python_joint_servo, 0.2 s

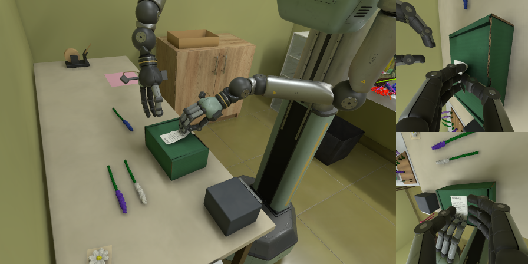R joints 88 32 -126 83 -27 18 -120, 578 -103 168, 3 50 -87, -4 -87 -50, 22, tips 0 -21 145, 23 19 146, 0 19 147, -23 19 146. L joints -7 0 -50 94 44 -31 -4, 493 -48 117, 81 -13 -57, -57 7 -82, 0, tips 0 6 145, 23 -2 145, 0 -8 147, -23 -5 146. Torso joints 922. Base. Camera 840 545 602, -46 -67 -59, -86 50 10
right.servo_j([1.543, 0.553, -2.207, 1.451, -0.469, 0.321, -2.087])
right.gripper.move(0.022)
right.move_thumb(0.000, -0.021, 0.145)
right.move_index(0.023, 0.019, 0.146)
right.move_middle(0.000, 0.019, 0.147)
right.move_ring(-0.023, 0.019, 0.146)
left.servo_j([-0.123, -0.006, -0.879, 1.639, 0.762, -0.537, -0.064])
left.gripper.move(0.000)
left.move_thumb(0.000, 0.006, 0.145)
left.move_index(0.023, -0.002, 0.145)
left.move_middle(0.000, -0.008, 0.147)
left.move_ring(-0.023, -0.005, 0.146)
torso.move(0.922)
base.move(0.000, 0.000, 0.000)

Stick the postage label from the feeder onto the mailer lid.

right.move_index(0.023, 0.019, 0.147)
left.move_thumb(0.000, 0.004, 0.144)
left.move_middle(0.000, -0.002, 0.144)
left.move_ring(-0.023, -0.006, 0.146)
